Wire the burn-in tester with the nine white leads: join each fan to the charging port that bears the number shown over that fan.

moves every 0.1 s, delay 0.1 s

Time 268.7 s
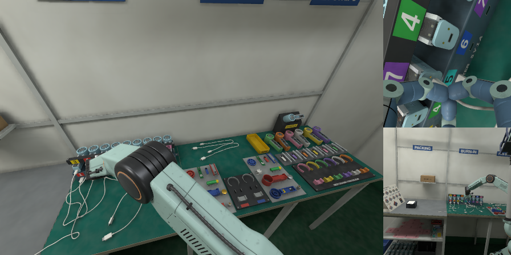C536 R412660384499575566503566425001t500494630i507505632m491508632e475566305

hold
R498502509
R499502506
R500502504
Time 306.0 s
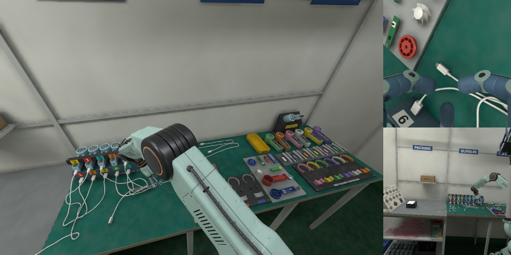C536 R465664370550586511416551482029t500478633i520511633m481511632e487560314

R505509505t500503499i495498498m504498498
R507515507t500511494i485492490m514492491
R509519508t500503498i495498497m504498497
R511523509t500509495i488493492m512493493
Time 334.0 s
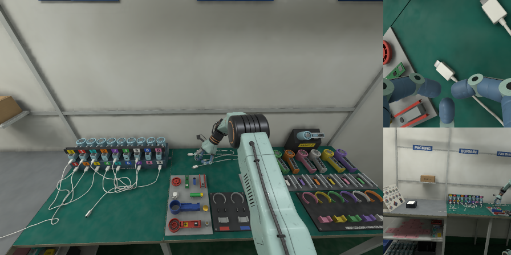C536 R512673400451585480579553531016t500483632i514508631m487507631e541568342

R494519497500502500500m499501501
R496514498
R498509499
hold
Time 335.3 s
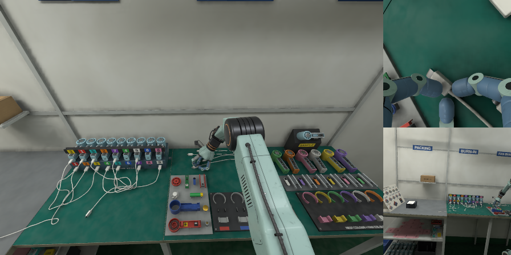C536 R509681398451585482580553529013t500486632i513507633m486507633e539571343

Rt500504500i495498500m505498500
Rt500504500i495498500
Rt500502500i497499500m503500500
Rt500501499i496498497m504499497
Rt500502498i495497495m506498495
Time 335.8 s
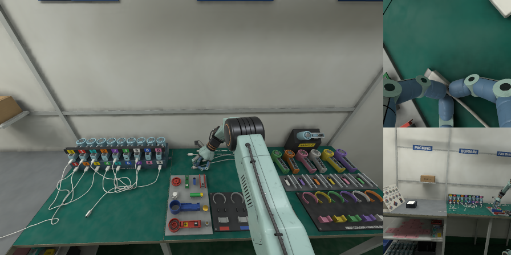C536 R509681399450585482580553529007t500490633i510505634m488505634e539571343

hold
Ri495498496m505498497
R500500500t500502500
R500499500i495498497m505497497
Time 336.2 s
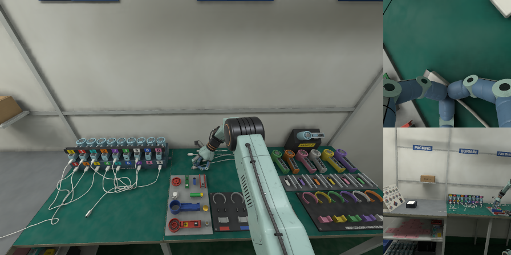C536 R509681398450585482580553529004t500491631i509504632m490505632e539572343

R503497501t500502499i494497496m506497496
R507493502t500503499i493497496m507497496
R510488503t500504498i493496495m507497495
R510483504i492496495m508497495
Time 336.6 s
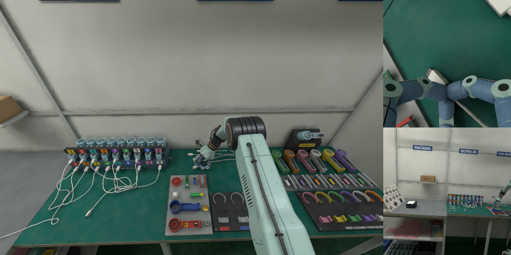C536 R511679399450585482580553528001t500493631i508504632m491504631e540571343

R508483503t500504497i491496494m508496494
R506487502t500504498
R503493501
hold
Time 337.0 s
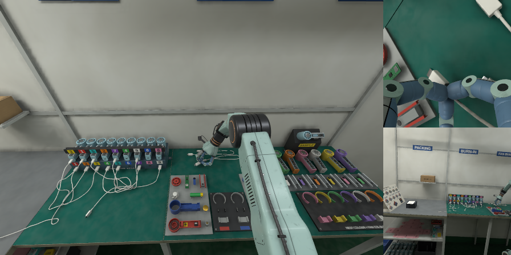C536 R514673400450585482580553529000t500493630i507504632m491504632e542568342

hold
hold
R500493501501501500500
R501485501502503500500
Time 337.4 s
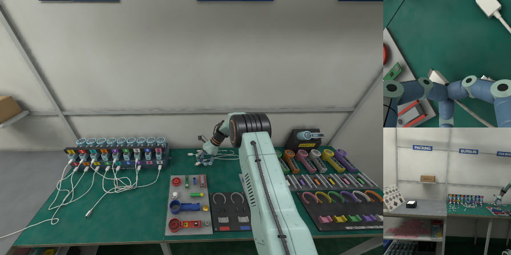C536 R514673400450585482580553528000t500493631i507504632m491504632e542567341

R502476500503505500500
R502469501504507500500
R502460502506510500500
R503453502508512500500
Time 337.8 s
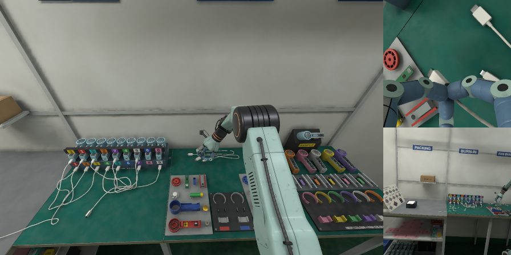C536 R514661401449586491582552524000t500493631i507504632m491504632e542558337

R503446502509515501500
R503443503510517502500
R503441504510519503500
R502440505511522504500
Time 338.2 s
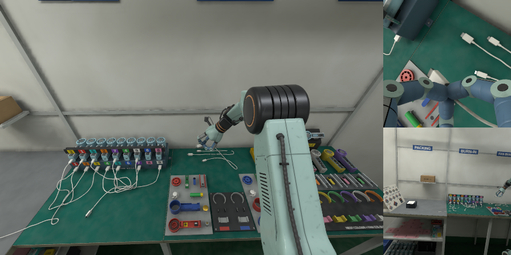C536 R516637403448584516586550511000t500493631i507504632m491504632e542539323

R501441506512523505500
R501440506512522506500
R501441506513521506500
R501441507514521506500
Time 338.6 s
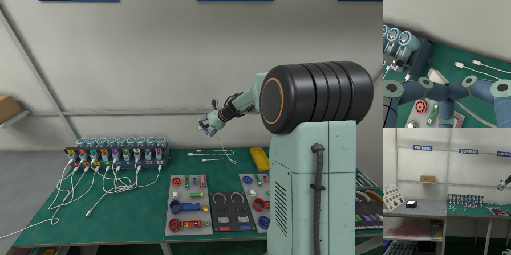C536 R517611407453575547582557492000t500493631i507504632m491504632e541524303

R500442508514519505500
R499441509515518505500
R498441509516517504500
R498441508516517503500
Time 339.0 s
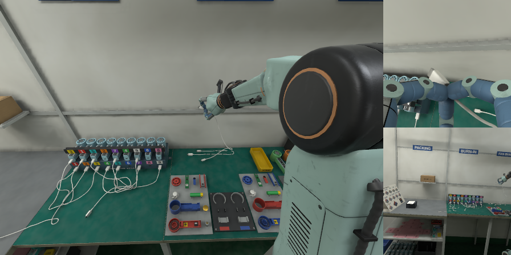C536 R517585411465558574574565483000t500493631i507504632m491504632e539516286

R495440508516518504500
R493443507515518505500
R493459504511513504500
R494475501505508502500
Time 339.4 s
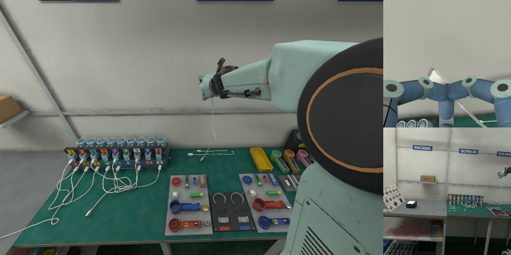C536 R515560415484538591565574481000t500493631i507504632m491504632e538513276

R494483501503505502500
R494484500502505502500
R494484500502505502500
R494484500503505502500
